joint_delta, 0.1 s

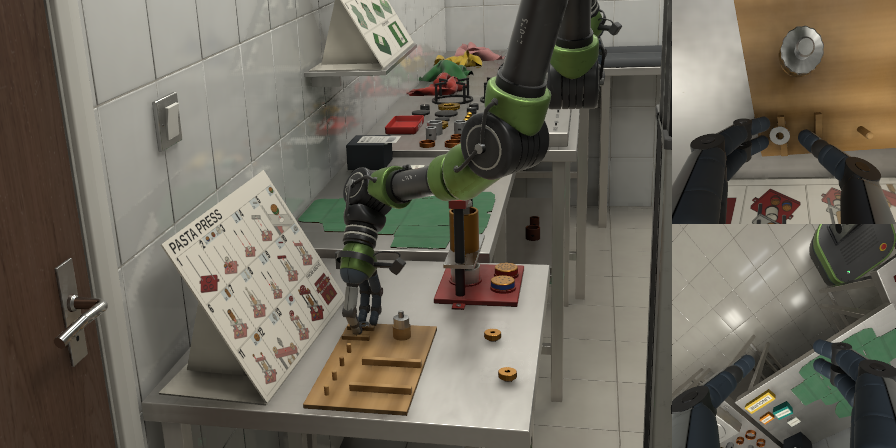R joints 88 9 117 -20 -91 -154, 62 -678 1111, 0 0 -100, 51 86 0, 64, tips 0 -41 145, 12 40 147, -12 40 147. L joints -35 11 61 -35 -92 -59, 439 44 805, 0 -1 -100, 17 99 -1, 31, tips 0 24 145, 12 -24 147, -12 -24 147. Torso joints 787. Base. Camera 37 1556 1522, 26 -91 -32, -96 -26 -7

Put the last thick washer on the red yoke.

R499500500499500500501t500500500i500501500m500501500 L501501497500502501499t500498500i500503500m500502500 B500500500
